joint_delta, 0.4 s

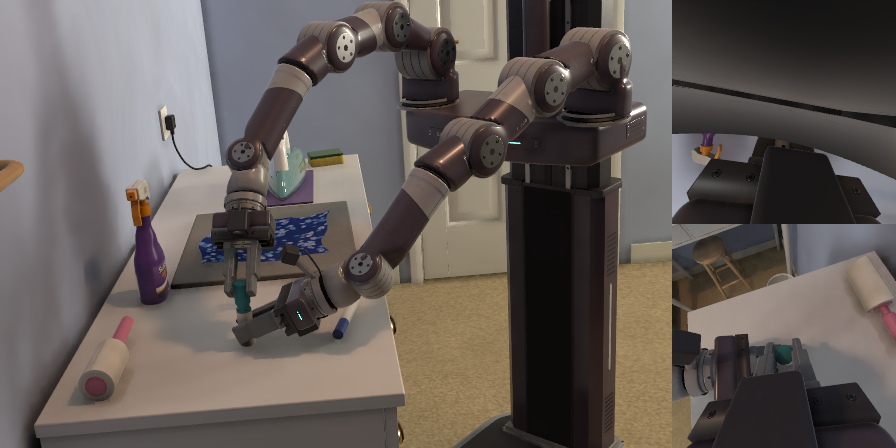R joints -3 63 20 49 65 25 -90, 709 -69 98, 53 41 -74, 61 -80 0, 24. L joints -11 99 7 26 106 39 52, 709 -72 27, 57 -72 -38, 78 62 -1, 23. Torso joints 782. Camera 1481 937 608, -67 -67 -32, -69 72 -8

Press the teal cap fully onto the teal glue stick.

R500523506477513497485476 L500507493497495499506477
